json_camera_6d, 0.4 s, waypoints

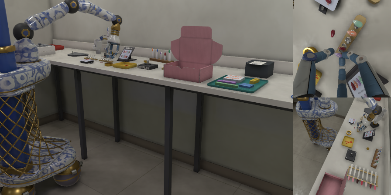R -248 -288 1955, -17 98 9, 61 3 79, 16, tips 0 -31 147, 7 4 147, -7 4 147. Base. Camera 1153, -1 -95 -30
{"arm": {"position": [-0.248, -0.288, 1.955], "rotation": [-0.777, -0.186, 0.602, 0.608, 0.029, 0.793], "gripper": 0.016, "thumb": [0.000, -0.031, 0.147], "index": [0.007, 0.004, 0.147], "middle": [-0.007, 0.004, 0.147]}, "base": [0.000, 0.000, 0.000]}

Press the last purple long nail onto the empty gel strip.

{"arm": {"position": [-0.248, -0.288, 1.955], "rotation": [-0.777, -0.186, 0.602, 0.608, 0.029, 0.793], "gripper": 0.012, "thumb": [0.000, -0.028, 0.147], "index": [0.005, 0.004, 0.146], "middle": [-0.007, 0.004, 0.147]}, "base": [0.000, 0.000, 0.000]}
